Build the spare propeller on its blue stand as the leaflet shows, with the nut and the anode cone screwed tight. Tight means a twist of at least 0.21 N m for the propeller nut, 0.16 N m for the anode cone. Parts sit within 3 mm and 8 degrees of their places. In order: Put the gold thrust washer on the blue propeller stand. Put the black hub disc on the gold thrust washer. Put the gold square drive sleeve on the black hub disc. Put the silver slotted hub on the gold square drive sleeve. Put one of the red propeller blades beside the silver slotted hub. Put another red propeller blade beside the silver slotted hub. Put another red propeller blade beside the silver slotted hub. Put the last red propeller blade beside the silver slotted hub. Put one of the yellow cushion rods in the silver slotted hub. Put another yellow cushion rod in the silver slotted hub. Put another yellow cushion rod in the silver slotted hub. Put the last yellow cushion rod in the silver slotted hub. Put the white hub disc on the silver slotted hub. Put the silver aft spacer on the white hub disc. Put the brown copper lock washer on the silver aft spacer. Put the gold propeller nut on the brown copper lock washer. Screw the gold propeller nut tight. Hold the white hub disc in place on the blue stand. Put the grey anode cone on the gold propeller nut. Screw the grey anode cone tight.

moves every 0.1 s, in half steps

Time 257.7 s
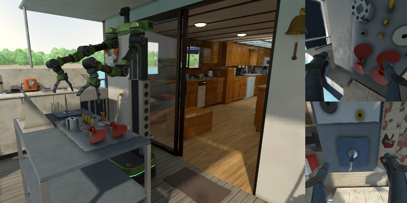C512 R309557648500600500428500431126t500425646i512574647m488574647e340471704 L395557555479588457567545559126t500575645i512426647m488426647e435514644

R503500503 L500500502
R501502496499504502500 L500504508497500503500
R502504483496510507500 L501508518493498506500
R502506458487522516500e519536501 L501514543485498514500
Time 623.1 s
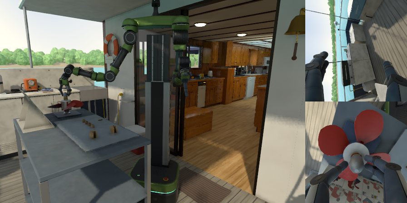C512 R305568661500600500594500467036t500473645i512526646m488527646e406528670 L557533545499537407501593537126t500575645i512426647m488426647e559539666

Rt500504500i500496500m500496500
Rt500504500i500496500m500496500
Rt500504500i500496500m500496500
Rt500504500i500496500m500496500
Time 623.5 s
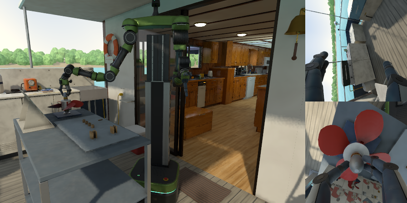C512 R305568661500600500594500467029t500477645i512522646m488523646e406528670 L557533545499537407501593537126t500575645i512426647m488426647e559539666

Rt500499500i500496500m500496500
Ri500501500m500496500
Rt500505498i500497499m500497499
Rt500517494i500489497m500490497
Rt500526489i500481493m500484493
R500500502500502500500t500521492i500485495m500487495
R502500501500512500500t500519493i500485495m500487495
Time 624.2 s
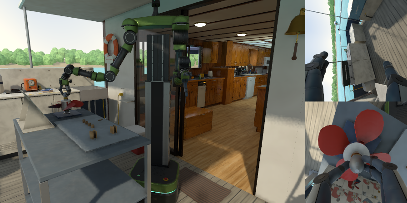C512 R305569661500600500594500467023t500480644i512521646m488519646e406528670 L557533545499537407501593537126t500575645i512426647m488426647e559539666

R502500501500524500500
R502500501500534500500t500520492i500483494m500485495
R502500501500538500500t500523490i500481493m500483494
R502500501500540502500t500525488i500479492m500481492
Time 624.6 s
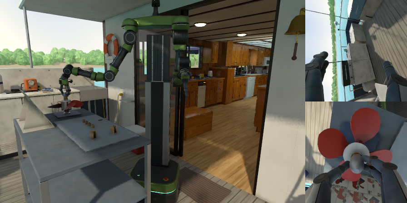C512 R305569661500600499588500453023t500480644i512520646m488519646e404527669 L557533545499537407501593537126t500575645i512426647m488426647e559539666

R502500501502540501500t500526488m500480492
R502500501502534500500
R502500501500524500500
R502500501500518500500
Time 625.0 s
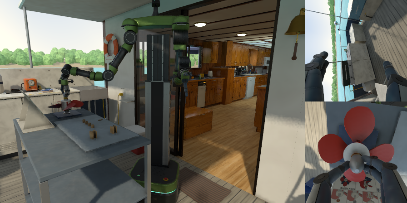C512 R305569661500600500578500437023t500480644i512520646m488519646e402526667 L557533545499537407501593537126t500575645i512426647m488426647e559539666

R504500501500516500500
R504500501500516500500
R504500501500516500500
R504500501500514502500
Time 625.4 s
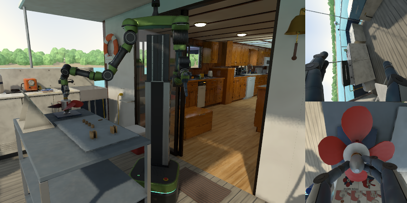C512 R305569661500600500573500432023t500480644i512520646m488519646e402525667 L557533545499537407501593537126t500575645i512426647m488426647e559539666

R502500501500498500500
hold
hold
hold
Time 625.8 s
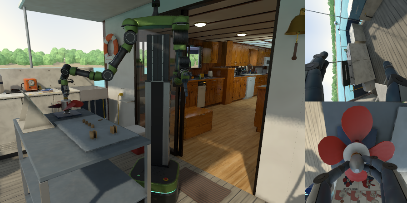C512 R305569661500600500574500433023t500480644i512520646m488519646e402525667 L557533545499537407501593537126t500575645i512426647m488426647e559539666

hold
R502500501500508500500
R502500501500516500500
R502500501500524500500
